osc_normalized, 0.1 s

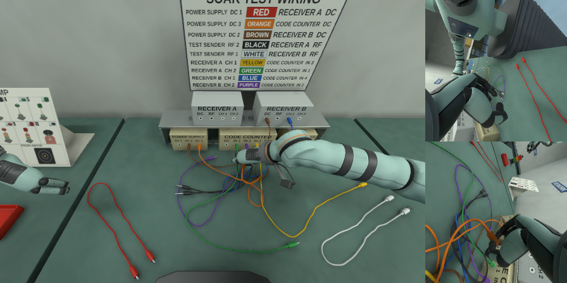R 470 -103 105, 43 -6 -90, 15 99 0, 1, tips 18 30 90, 15 48 92, 5 38 53. L 334 353 200, 32 -12 -94, 34 94 -1, 8, tips 15 -25 90, 14 -55 92, 5 -36 62. Base. Head 0 39. Camera 152 1 553, 68 0 -73, 0 -100 0

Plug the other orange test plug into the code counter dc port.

[-0.087, -0.088, -0.001, -0.001, 0.008, -0.056, 1.00, 0.000, 0.000, 0.000, 0.000, 0.000, 0.000, 0.000, 0.000, 0.000, 0.000, 0.000, 0.000, 0.000, 0.000, 0.000, 0.79, 0.000, 0.000, 0.000, 0.000, 0.000, 0.000, 0.000, 0.000, 0.000, 0.000, 0.000, 0.000, 0.000, 0.000]
